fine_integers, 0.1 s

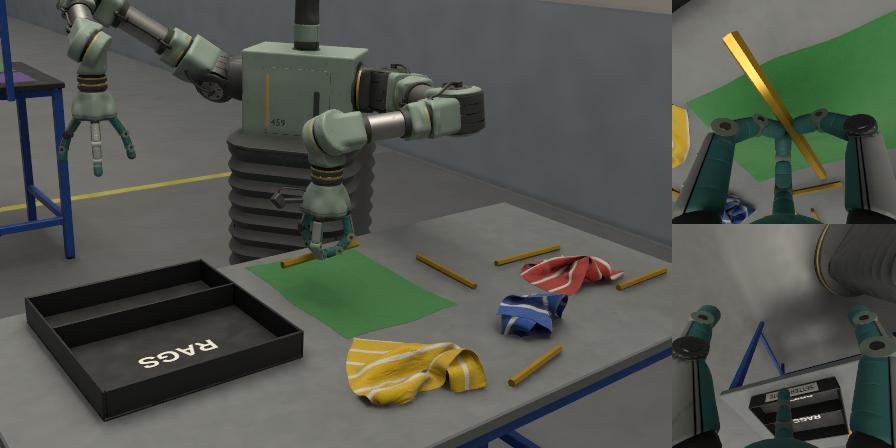R 414 -348 190, 0 0 -100, 0 100 0, 142, tips 0 -82 147, 71 41 147, -71 41 147. L 534 184 84, 0 -1 -100, -55 -84 1, 7, tips 0 19 132, 6 -4 133, -6 -5 132. Base. Camera 1883 512 655, -92 -21 -34, -24 97 4
41421,-34796,18988,-4,-31400,-46,14210,0,-8182,14668,7068,4079,14675,-7069,4080,14674,53431,18391,8437,30027,-8971,0,674,0,1896,13231,602,-433,13271,-621,-461,13242,0,0,0

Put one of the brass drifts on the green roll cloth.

41412,-34795,18990,-2,-31400,-42,14210,0,-8180,14669,7068,4079,14675,-7068,4080,14675,52552,23277,7614,29696,-10014,-21,0,0,1510,13031,158,-90,12869,-281,-146,12862,-6,1,0
